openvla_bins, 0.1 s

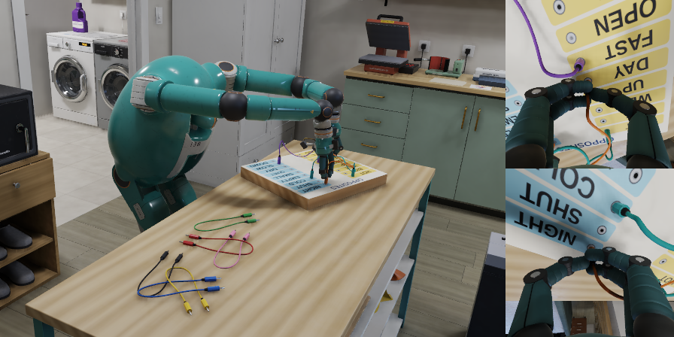R 252 30 1748, 11 94 33, 34 -34 87, 0, tips 0 -9 130, 12 2 130, -12 2 130. L 279 -38 1936, -6 93 36, 95 -6 31, 0, tips 0 9 129, 12 -4 129, -12 -5 130. Base. Camera 705, 6 -93 -35

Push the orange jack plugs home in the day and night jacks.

127 128 128 128 128 128 0 128 129 127 128 128 127 128 127 128 129 130 129 128 128 128 0 128 128 128 128 128 128 128 128 128 128 128 128
